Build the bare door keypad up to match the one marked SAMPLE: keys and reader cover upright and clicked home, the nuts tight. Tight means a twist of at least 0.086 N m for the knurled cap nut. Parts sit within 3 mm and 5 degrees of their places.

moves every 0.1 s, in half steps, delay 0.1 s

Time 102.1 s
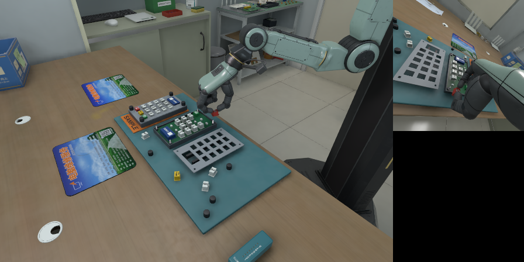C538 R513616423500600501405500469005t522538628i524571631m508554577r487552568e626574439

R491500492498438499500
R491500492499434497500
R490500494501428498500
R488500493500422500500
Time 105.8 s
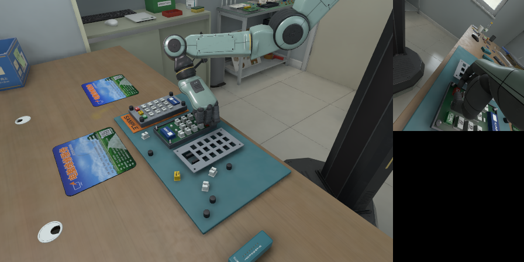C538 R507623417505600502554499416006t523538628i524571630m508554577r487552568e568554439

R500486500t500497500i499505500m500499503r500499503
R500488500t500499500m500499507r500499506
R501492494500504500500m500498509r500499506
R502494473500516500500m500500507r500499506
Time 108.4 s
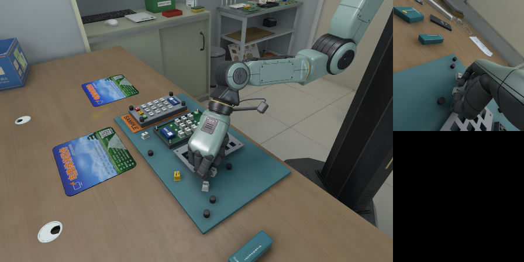C538 R509625364500600500444500417009t523536628i523576630m508552589r487548580e601569427

Rt499504501i500495501
Ri501495500
Rt500503500i501494500
Ri501494500
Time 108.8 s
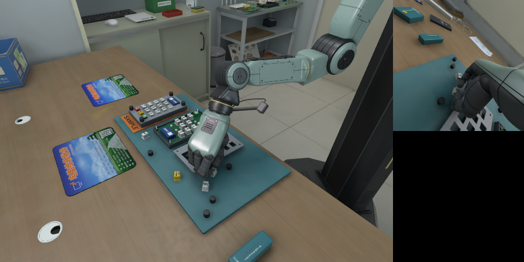C538 R509625364500600500444500417004t522539629i524572631m508552589r487548580e601569427

Rt500499499i500498499
Rt501502498i501497497m500500497r500500497
Rt501503497m500500496r500500496
R500494500t501506498i501495498
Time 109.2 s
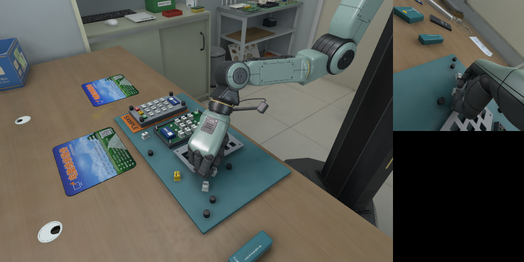C538 R509625364500600500444500417004t522538629i525570631m508552587r487548578e601569427

R500482500m500500496r500500497
R499470502500502500500m500500496r500500497
R496462507500508500500t500505498m500500496r500500497
R487464520500522500500m500500496r500501497
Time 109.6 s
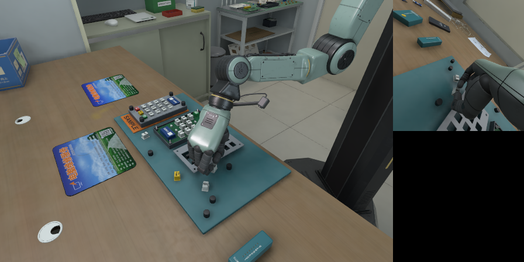C538 R509621365500600500442500418004t522538629i525570631m508552582r487548574e601569427

R475474541500544500500m500500496r500501497
R466486554501560498500
R464494558500566500500t501505498m500501498r500501498
R461500558502568501500
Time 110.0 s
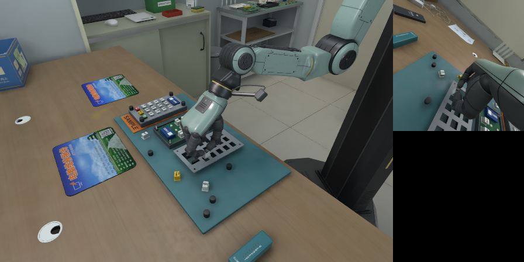C538 R503616374501600500417500444004t522538629i525570631m508552578r487549570e603570429

R461502558502568501500
R460500560502570501500m500501499r500501499
R461500563502572501500
R458500563502574501500
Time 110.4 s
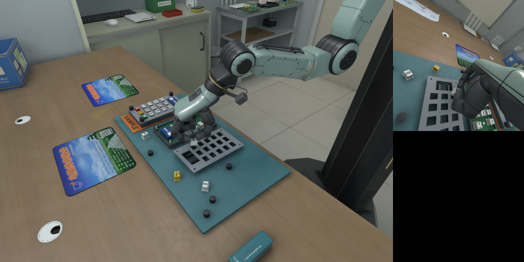C538 R495616388500600499400500494005t522538629i525570631m508554577r487551569e603570429

R459500566503576499500
R455500569503580499500
R452500574504584500500
R453500572504582500500
